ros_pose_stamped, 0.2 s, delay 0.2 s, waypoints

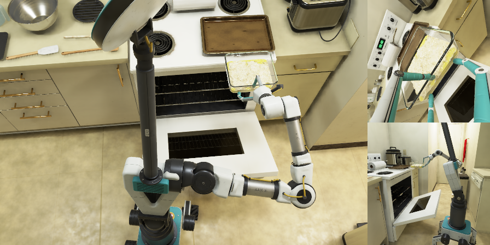R 612 -411 988, 80 15 -58, -57 -10 -82, 100, tips 0 12 184, 64 46 199, -64 46 198. Base. Camera -327 -181 2298, 47 5 -88, 9 -100 -1
pose: {position: {x: 0.6116, y: -0.4108, z: 0.9878}, orientation: {x: -0.681, y: 0.570, z: -0.294, w: 0.353}}
gripper: {position: 0.0999}
thumb: {thumb_x: 0.0000, thumb_y: 0.0120, thumb_z: 0.1838}
index: {index_x: 0.0638, index_y: 0.0457, index_z: 0.1989}
middle: {middle_x: -0.0639, middle_y: 0.0457, middle_z: 0.1979}
base: {forward: 0.0000, left: 0.0000, turn_left: 0.000}

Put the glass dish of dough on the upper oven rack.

pose: {position: {x: 0.5892, y: -0.4008, z: 0.9028}, orientation: {x: -0.666, y: 0.558, z: -0.318, w: 0.380}}
gripper: {position: 0.0841}
thumb: {thumb_x: 0.0000, thumb_y: 0.0383, thumb_z: 0.1610}
index: {index_x: 0.0487, index_y: 0.0140, index_z: 0.2012}
middle: {middle_x: -0.0521, middle_y: 0.0153, middle_z: 0.2007}
base: {forward: -0.0005, left: -0.0002, turn_left: 0.001}
